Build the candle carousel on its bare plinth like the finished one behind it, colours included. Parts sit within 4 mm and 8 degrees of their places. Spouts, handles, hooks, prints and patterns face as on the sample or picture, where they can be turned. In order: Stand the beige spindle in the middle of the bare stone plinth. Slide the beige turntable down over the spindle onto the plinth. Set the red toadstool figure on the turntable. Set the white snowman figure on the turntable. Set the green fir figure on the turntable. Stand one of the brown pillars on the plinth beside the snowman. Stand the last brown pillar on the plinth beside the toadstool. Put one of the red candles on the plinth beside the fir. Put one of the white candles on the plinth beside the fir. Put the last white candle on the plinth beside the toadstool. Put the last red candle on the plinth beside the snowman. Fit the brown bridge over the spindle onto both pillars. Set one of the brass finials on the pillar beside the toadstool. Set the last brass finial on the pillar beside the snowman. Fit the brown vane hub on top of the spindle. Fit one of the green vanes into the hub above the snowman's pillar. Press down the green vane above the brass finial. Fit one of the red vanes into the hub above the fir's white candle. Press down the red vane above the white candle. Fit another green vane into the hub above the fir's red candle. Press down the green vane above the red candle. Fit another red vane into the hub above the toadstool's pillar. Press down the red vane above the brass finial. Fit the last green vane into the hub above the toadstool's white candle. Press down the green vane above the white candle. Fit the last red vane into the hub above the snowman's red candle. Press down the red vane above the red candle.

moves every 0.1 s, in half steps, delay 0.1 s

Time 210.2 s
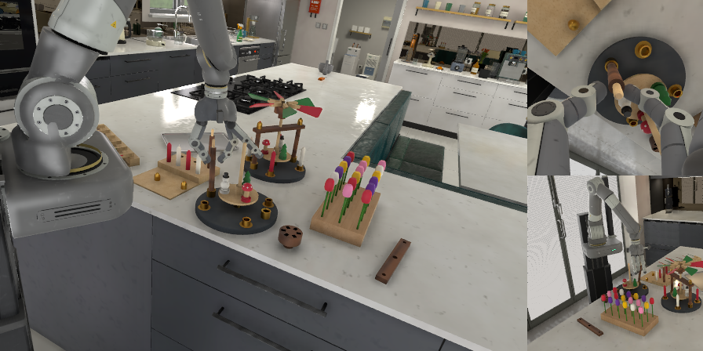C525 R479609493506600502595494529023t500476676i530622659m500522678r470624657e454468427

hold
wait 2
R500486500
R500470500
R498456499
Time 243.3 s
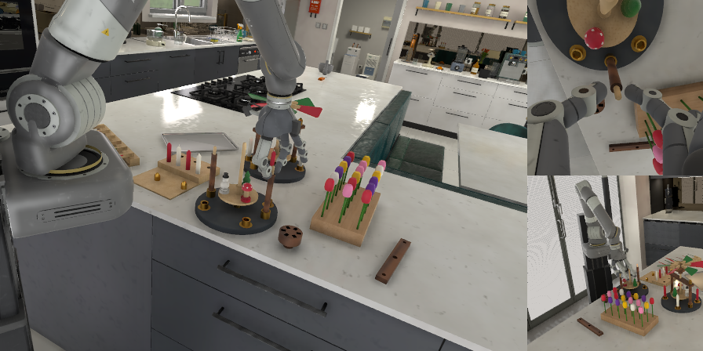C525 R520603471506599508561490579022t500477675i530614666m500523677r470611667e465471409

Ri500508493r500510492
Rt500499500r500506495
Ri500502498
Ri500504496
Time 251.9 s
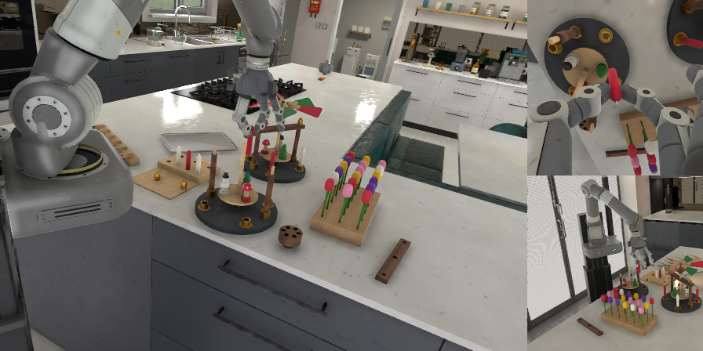C525 R506589499503600505567494574007t500484674i530594676m500514677r470599675e463471419

R566566459
R550576470e552534497
R531582482e549536505
R515574491e537530512
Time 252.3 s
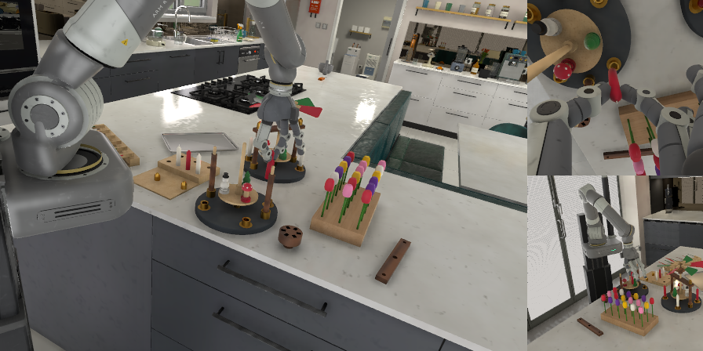C525 R520603490503600504568495574007t500484674i530594676m500514677r470599675e475478418

R504552498e523520512
R498526499e510510506
R498508499e501502503
Re499500502
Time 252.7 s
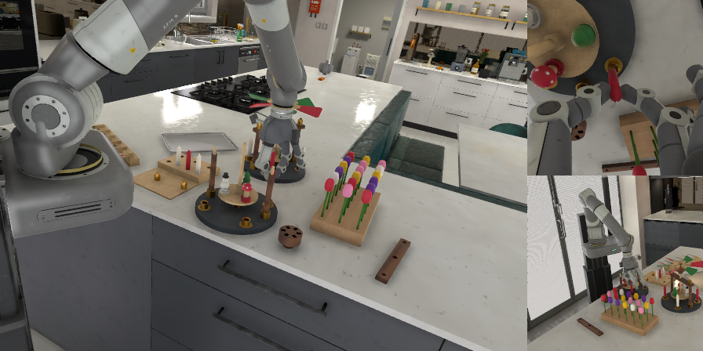C525 R523615489503600504568495574007t500484674i530594676m500514677r470599675e481483420

R499500502
hold
hold
R501500503502500497500
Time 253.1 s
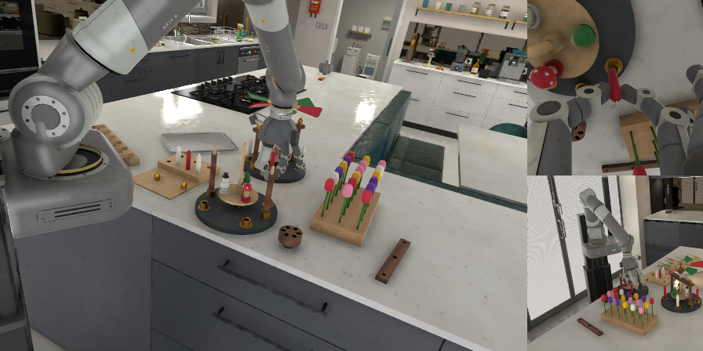C525 R522615489503600504568494574007t500484674i530594676m500514677r470599675e481483420

R500502504503500495500
R499504502
R502506501
R502510501
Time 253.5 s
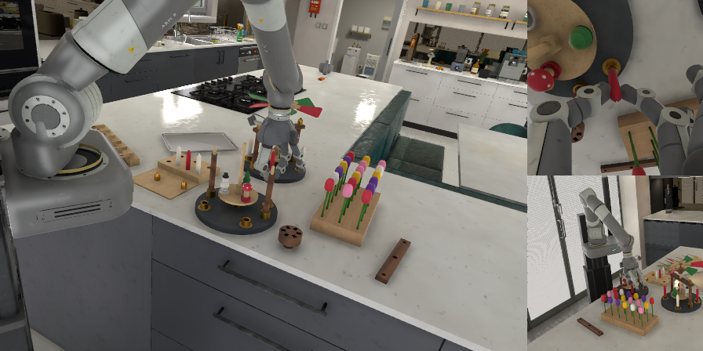C525 R522616489506600506567492573007t500484674i530594676m500514677r470599675e480483420

R500510500
R498510499
R501510498
R501514498
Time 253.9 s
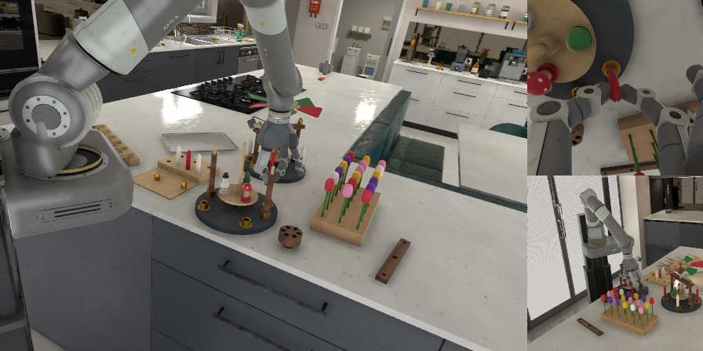C525 R522618490506600506567492573007t500484674i530594676m500514677r470599675e481484421

R500518500
R500520500
R500520500
R498520499
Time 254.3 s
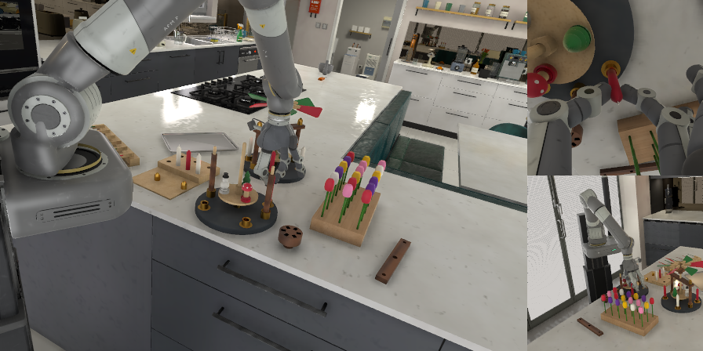C525 R523619490506600506567491573007t500485674i530594676m500515677r470599675e482485422

hold
hold
R498520499
R499524497
R499524497
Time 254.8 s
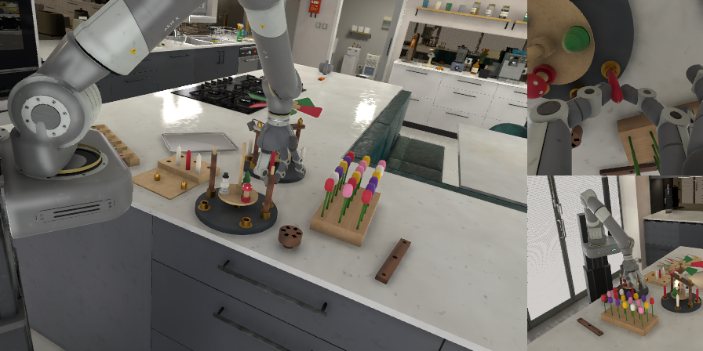C525 R523620490506600506567491573007t500485673i530594676m500515677r470599675e482485422

hold
hold
R495526497
R494530494
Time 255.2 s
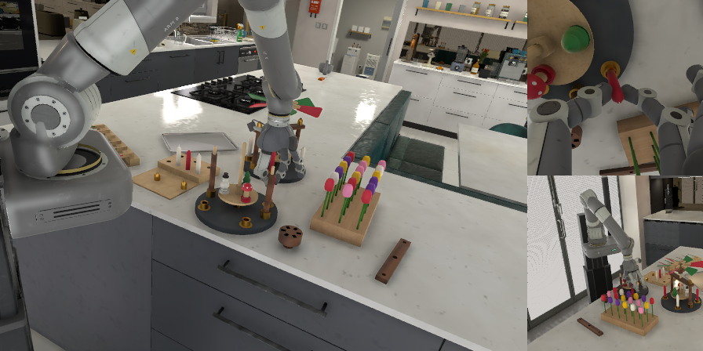C525 R523620490506600506567491573007t500486673i530594676m500516676r470599675e482485422

R496530495
hold
hold
hold
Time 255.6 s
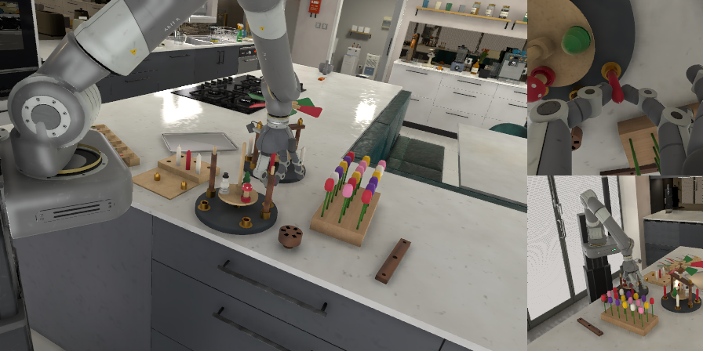C525 R522621490507600507567491573007t500486673i530594676m500516676r470599675e482485422

R494528494
R493534493
hold
hold
hold
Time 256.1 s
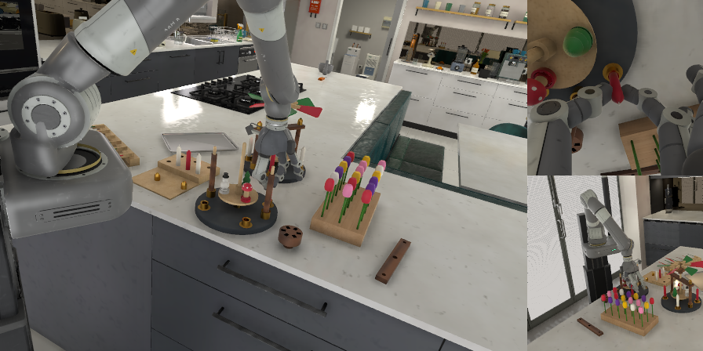C525 R522622489507600507567491573007t500486673i530594676m500516676r470599675e483485423

R498516496
R498508496
R498504496
R498502496t500518492m500467484
R497502498t500507498m500488496
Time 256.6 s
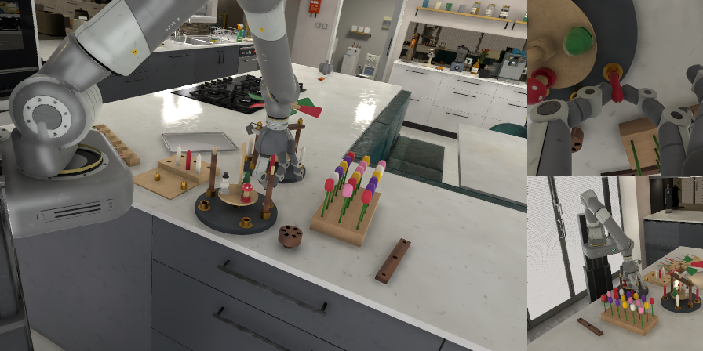C525 R522622489506600506567491574007t500485673i530594676m500516677r470599675e482485422

Rt500500499m500501500
Rt500499500m500502500
Rt500497499m500502499
Rt500496500m500502500
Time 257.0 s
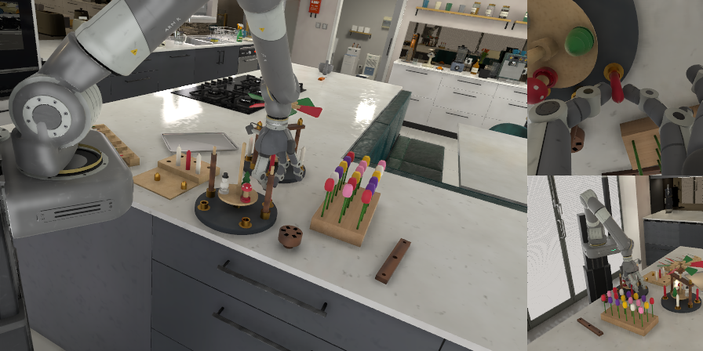C525 R522622489506600506567492573012t500484673i530594676m500519678r470599675e482485422

Rt500496500i500504498m500502500r500503498
Rm500502500
Rt500499500m500501500
Rt500497501i500514493m500501500r500511493
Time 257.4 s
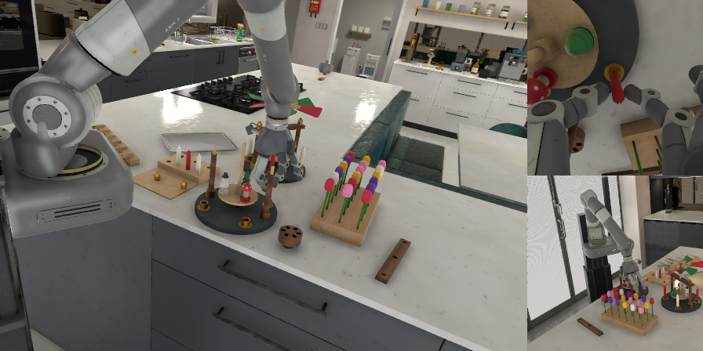C525 R522622489506600506567492573018t500480673i530597674m500521677r470602673e483485422

Rt500496502i500518490m500502501r500516489
Rt500495502i500520487r500516489
Ri500515490r500513490
R500498500m500501500r500508493
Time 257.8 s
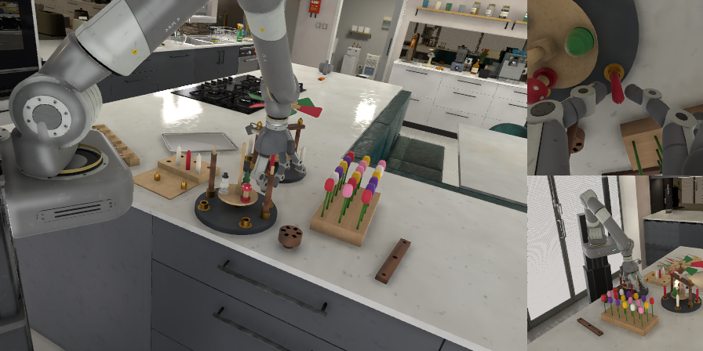C525 R522622489506600506567492573023t500476675i530616663m500523678r470617663e483485422

R500486500t500498501i500506496r500505496
R500470500
R500452500r500502499
R497436501i500501499e473474478
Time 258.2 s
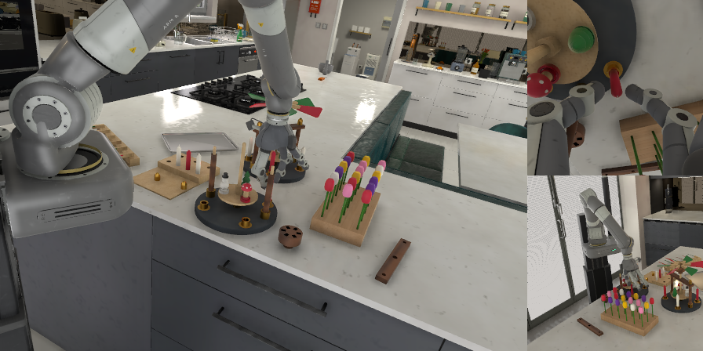C525 R522616489506600506567492573026t500474676i530623659m500523678r470625657e479482421

R492418505500502500500i500502498e463468479
R482408510500504500500e453462484
R467406519499506502500e445462493
R454412528497510501500i500503497e442466501
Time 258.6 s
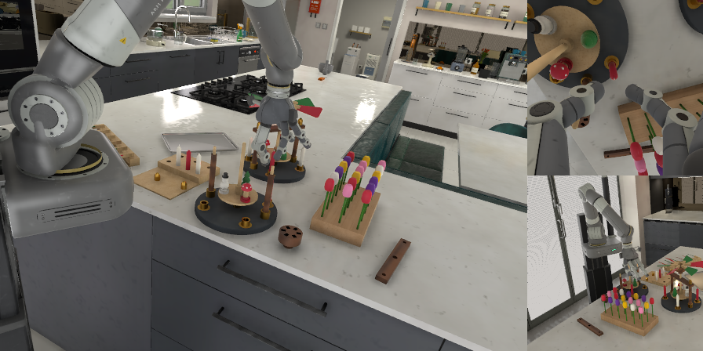C525 R519599490506600506569491572026t500474676i530622659m500523678r470623658e472476417

R440426538499514502500r500502498
R429440545499516502500
R420456551499516502500
R414470554499518502500
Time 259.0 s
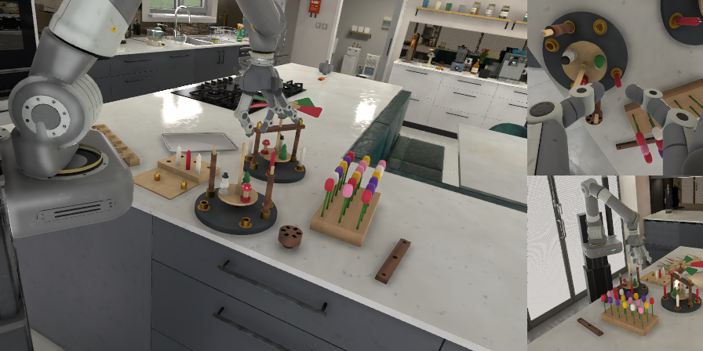C525 R505583499507600505576492564026t500474676i530622659m500523678r470623659e459469418

R411484555499518502500
R411494555499518502500
R411506555502518501500
R412514556502518501500
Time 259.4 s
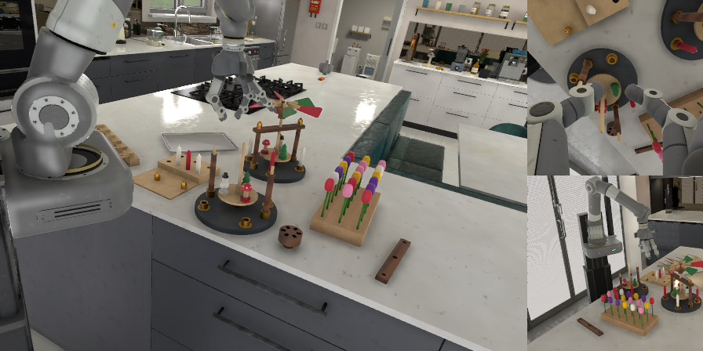C525 R485580511507600503585493552026t500474676i530622659m500523678r470623659e452467424

R414522554499516502500e506512539
R415530552499516502500e510516544
R417540552502516501500
R420546548502514501500
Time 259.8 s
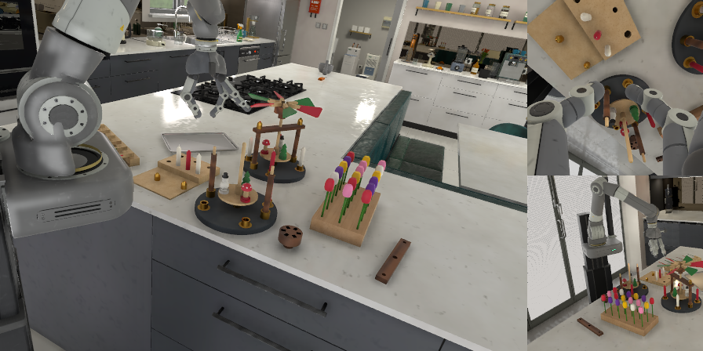C525 R465586523506600502591493541026t500474676i530622659m500523678r470623659e452470434

R424556544502510501500
R434568541502508501500
R453578529502506501500
R469578518
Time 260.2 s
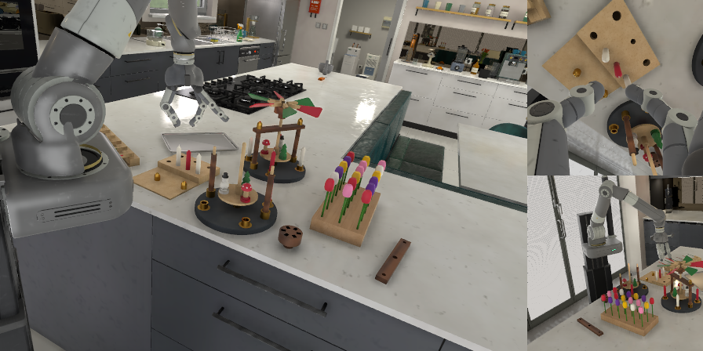C525 R450600533506600501594494533026t500474676i530622659m500523678r470623659e453476447

R486562508
R497540501e512518519
R503516499e510510506
R501504498
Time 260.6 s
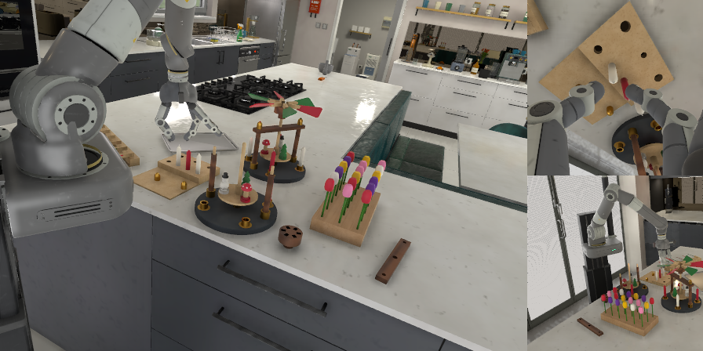C525 R447612534506600502594494533026t500474676i530622659m500523678r470623659e455482456

hold
hold
R500508500
R501520498
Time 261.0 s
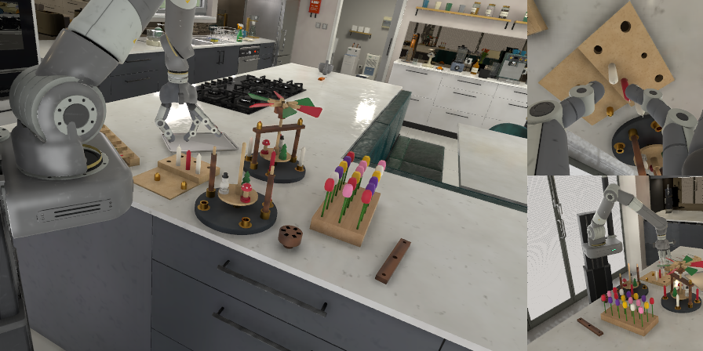C525 R447612534506600502594494533026t500474676i530622659m500523678r470623659e456482456

R501534498
R499542497
R498538499
R500528500
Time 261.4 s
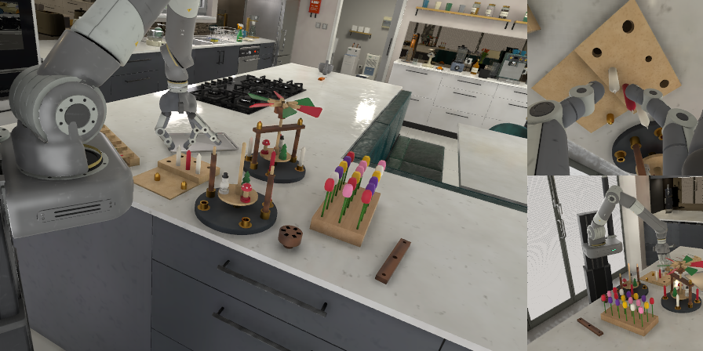C525 R447620534506600502594494533026t500474676i530622659m500523678r470623659e457485459

R500520500
R501514498
hold
R500502500
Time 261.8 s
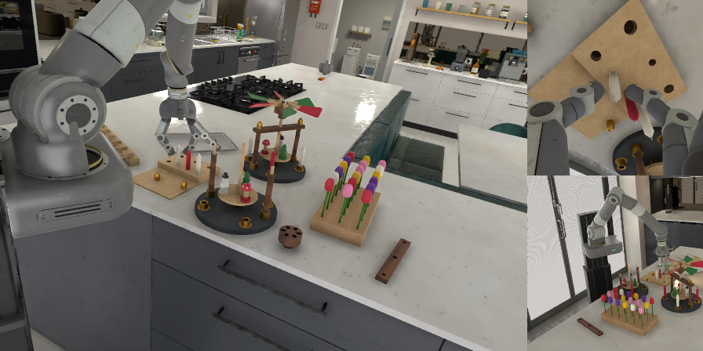C525 R447624534506600502594494533026t500474676i530622659m500523678r470623659e457487462

Rt500505500i500502498m500496500r500502498
Rm500495500
Rt500505500
Rt500505500i500503497m500495500
Rt500505500m500495500
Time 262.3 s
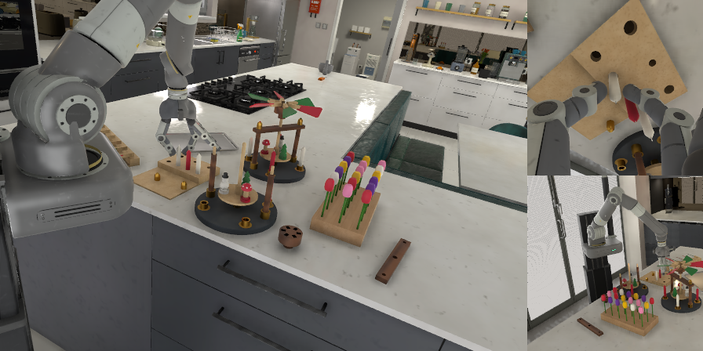C525 R447624534506600502594494533018t500478676i530621660m500519678r470622659e457488462

Rt500505500m500495500
Rt500501500m500499500
Rt500511496i500502498m500484493r500501499
Rt500521490i500499501m500468483r500497502
